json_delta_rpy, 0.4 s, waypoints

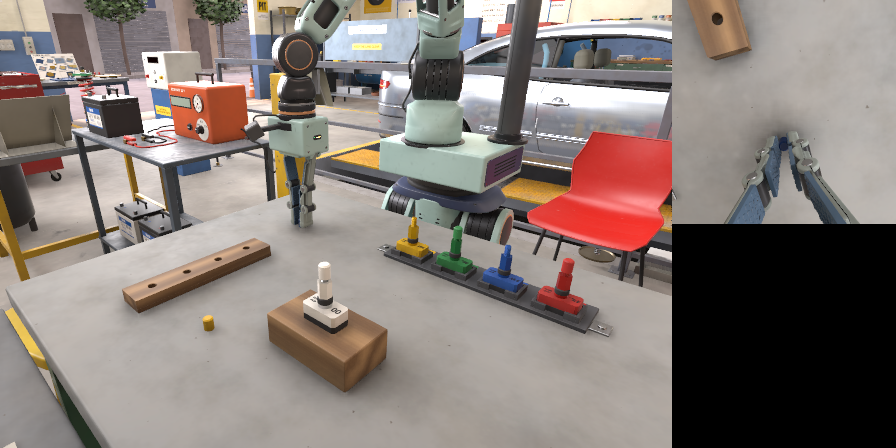R 424 -37 905, 0 0 -100, 0 -100 0, 11. Base. Camera 917 512 1201, -67 -63 -39, -68 73 -1

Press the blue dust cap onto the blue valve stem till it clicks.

{"arm": {"position": {"x": 0.5, "y": 14.1, "z": 30.0}, "rotation": {"roll": -0.3, "pitch": 0.0, "yaw": -0.4}, "grip": 0.00}, "base": {"forward": -0.4, "left": 0.1, "turn_left": 0.0}}
